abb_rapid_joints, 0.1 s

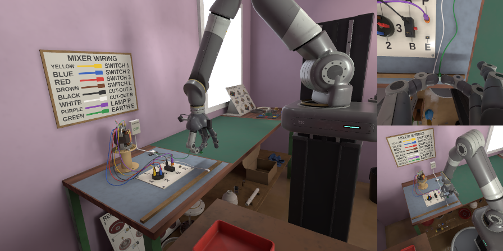R joints 58 33 -13 123 3 28 91, 203 -421 88, -4 -4 -100, -100 -8 4, 3, tips 0 -15 158, 30 94 176, 0 11 160, -30 94 176. Torso joints 790. Base. Camera 865 135 424, -71 -66 -25, -67 74 -7
MoveAbsJ [58.0,32.5,-12.8,123.2,2.6,27.9,90.5], vmax, fine, tool0;
g_MoveTo 2.9;
Set_thumb [0.0,-15.0,158.1];
Set_index [30.3,94.3,176.0];
Set_middle [0.0,11.2,159.8];
Set_ring [-30.3,94.5,176.0];
Set_torso [790.4];
Set_base [0.0,0.0,0.0];

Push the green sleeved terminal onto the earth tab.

MoveAbsJ [52.3,33.0,-15.9,125.4,5.2,15.5,97.2], vmax, fine, tool0;
g_MoveTo 0.0;
Set_thumb [0.0,-8.6,154.1];
Set_index [30.3,94.5,175.9];
Set_middle [0.0,-0.2,153.4];
Set_ring [-30.3,94.1,176.2];
Set_base [0.1,-0.1,0.0];
